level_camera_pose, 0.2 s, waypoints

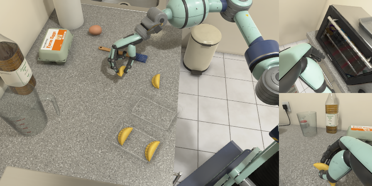R -35 642 554, -9 80 -60, -100 -10 2, 17, tips 15 31 124, 24 61 124, 6 64 125, -10 41 61. L 234 490 -140, -48 58 66, 55 -39 74, 96, tips 15 12 123, 21 -106 124, 4 -106 125, -13 -107 122. Camera 1613, 4 82 57, 100 -5 0
R491661388491580440400490502017t500500500i500500500m500500500r500500500 L558622215452558566555461574096t500500500i500500500m500500500r500500500

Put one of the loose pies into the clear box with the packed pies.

R492659387489579440401490505015t500501500m500498499
